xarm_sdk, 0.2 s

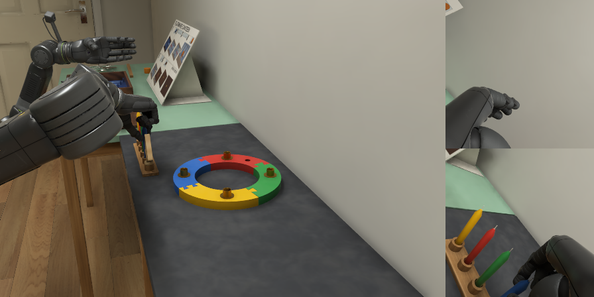R 557 -33 889, 28 12 -95, 88 37 30, 2, tips 15 35 124, 16 60 125, 6 44 72, -10 40 63, -21 39 57. L 568 203 1072, 29 -95 9, -96 -29 -1, 96, tips 15 12 123, 21 -106 124, 4 -106 125, -13 -107 122, -28 -104 102. Camera 244 -996 1255, 45 81 -38, 87 -49 0
right.set_servo_cartesian([556.9, -32.9, 888.9, 162.4, -0.2, 113.1])
right.set_gripper_position(16)
right.move_thumb(15.2, 34.9, 123.7)
right.move_index(15.6, 59.9, 124.8)
right.move_middle(6.4, 43.6, 71.5)
right.move_ring(-9.8, 39.9, 63.0)
right.move_little(-21.2, 39.1, 56.8)
left.set_servo_cartesian([568.5, 202.5, 1071.8, -9.3, -84.8, 116.4])
left.set_gripper_position(850)
left.move_thumb(15.0, 12.0, 123.1)
left.move_index(21.1, -105.6, 124.2)
left.move_middle(4.0, -106.2, 125.3)
left.move_ring(-12.6, -106.9, 121.5)
left.move_little(-28.2, -104.4, 102.2)

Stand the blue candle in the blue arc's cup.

right.set_servo_cartesian([558.8, -31.7, 893.5, 165.6, 0.0, 113.1])
right.set_gripper_position(0)
right.move_thumb(15.4, 37.1, 123.2)
right.move_index(15.5, 58.1, 124.4)
right.move_middle(6.4, 43.5, 69.2)
right.move_ring(-9.9, 40.2, 62.0)
right.move_little(-21.2, 40.1, 55.1)
left.set_servo_cartesian([568.6, 202.7, 1071.8, -10.4, -84.8, 117.5])
